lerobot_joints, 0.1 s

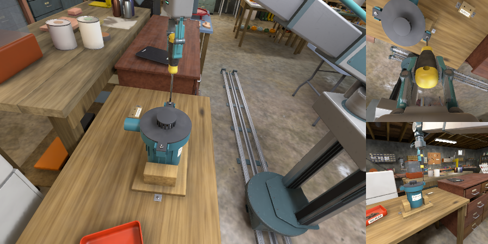R joints -5 110 171 171 0 -110 159, 803 66 412, 0 0 -100, 43 -90 0, 34. Torso joints 674. Base. Camera 777 561 607, -4 -73 -69, -99 -5 11
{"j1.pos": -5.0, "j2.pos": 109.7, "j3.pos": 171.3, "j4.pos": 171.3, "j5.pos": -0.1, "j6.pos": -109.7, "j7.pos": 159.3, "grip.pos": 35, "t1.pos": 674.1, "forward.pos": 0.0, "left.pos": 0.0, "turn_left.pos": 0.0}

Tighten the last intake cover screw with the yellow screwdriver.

{"j1.pos": -5.0, "j2.pos": 109.7, "j3.pos": 171.3, "j4.pos": 171.3, "j5.pos": -0.1, "j6.pos": -109.7, "j7.pos": 125.0, "grip.pos": 0, "t1.pos": 674.2, "forward.pos": 0.0, "left.pos": 0.0, "turn_left.pos": 0.0}
